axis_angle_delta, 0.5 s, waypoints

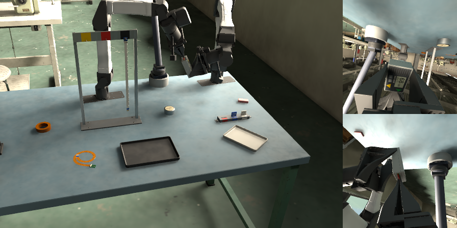R 161 58 208, -32 53 -79, -38 -83 -41, 1. L 171 101 125, -36 -85 -39, 92 -39 -1, 55. Camera 1526 -534 814, -79 32 -52, 35 94 4

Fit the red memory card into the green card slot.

right position: 0.0 0.0 0.0; rotation: -0.37 0.40 -0.84 0.3; gripper: 2.3
left position: 0.0 0.0 -0.2; rotation: 0.36 0.67 0.65 0.5; gripper: 4.5
